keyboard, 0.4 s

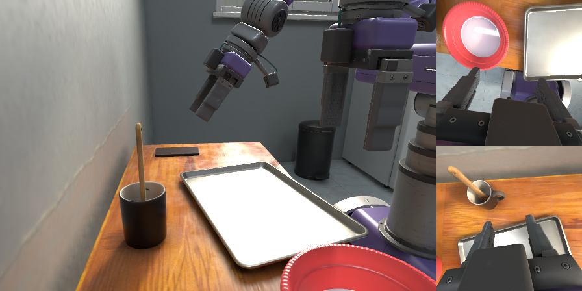R -34 118 584, -55 82 -18, -28 2 96, 54. L 169 91 358, 0 100 0, -14 0 99, 94. Camera 333, 0 31 95, 100 -2 0

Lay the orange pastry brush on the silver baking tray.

R> a26 f10 s70 k4 q3 j14 x5
